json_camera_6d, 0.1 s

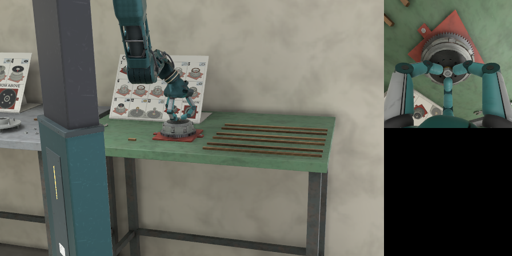R -55 -31 1991, 2 97 26, -100 5 -9, 23, tips 0 -20 136, 17 10 136, -17 10 136. Base. Camera 1404, -3 -96 -26
{"arm": {"position": [-0.055, -0.031, 1.991], "rotation": [0.097, 0.257, -0.962, -0.995, 0.049, -0.087], "gripper": 0.023, "thumb": [0.000, -0.020, 0.136], "index": [0.017, 0.010, 0.136], "middle": [-0.017, 0.010, 0.136]}, "base": [0.000, 0.000, 0.000]}

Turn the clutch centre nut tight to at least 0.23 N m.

{"arm": {"position": [-0.054, -0.030, 1.991], "rotation": [0.523, 0.208, -0.826, -0.852, 0.157, -0.500], "gripper": 0.023, "thumb": [0.000, -0.020, 0.136], "index": [0.017, 0.010, 0.136], "middle": [-0.017, 0.010, 0.136]}, "base": [0.000, 0.000, 0.001]}
